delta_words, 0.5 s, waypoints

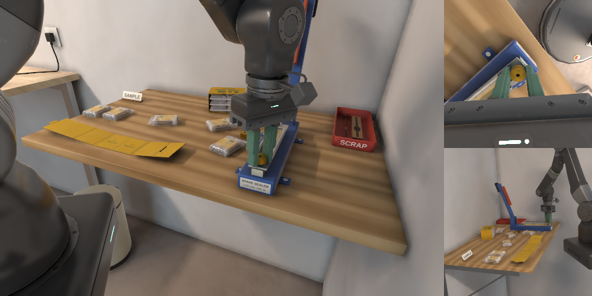R 74 240 412, 0 100 0, -86 1 -51, 24. Base. Camera 309, 0 47 88, 100 -1 0

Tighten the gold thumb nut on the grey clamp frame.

R up 1 cw 66 close 23 B500500500
